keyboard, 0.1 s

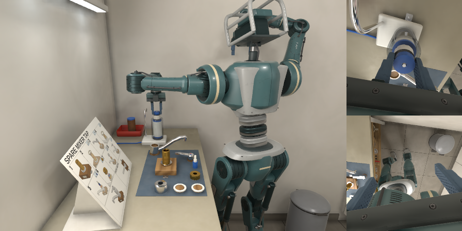R 411 37 1348, 0 100 0, 95 0 32, 110. L -107 374 1259, 0 100 -1, 100 0 0, 36. Base. Camera 570, -1 30 95, 100 2 0

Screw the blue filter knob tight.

L> z11
